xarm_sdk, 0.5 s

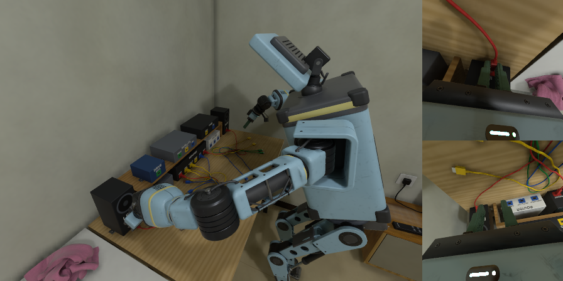R 460 -402 141, 51 0 -86, 0 100 0, 35. L 619 485 35, 46 0 -89, 0 100 0, 12. Base. Camera 105 805 706, 41 -78 -48, -89 -46 -1
right.set_servo_cartesian([460.1, -401.5, 141.2, 179.9, 30.4, 180.0])
right.set_gripper_position(269)
left.set_servo_cartesian([619.2, 485.2, 34.7, -179.8, 27.6, -179.9])
left.set_gripper_position(91)
base.move(0.0, 0.0, 0.0)

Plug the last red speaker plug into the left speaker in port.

right.set_servo_cartesian([461.8, -401.2, 140.6, 179.9, 30.4, 180.0])
left.set_servo_cartesian([638.3, 485.0, 33.9, -179.8, 28.1, -179.9])
left.set_gripper_position(0)
base.move(-0.3, 0.0, 0.0)
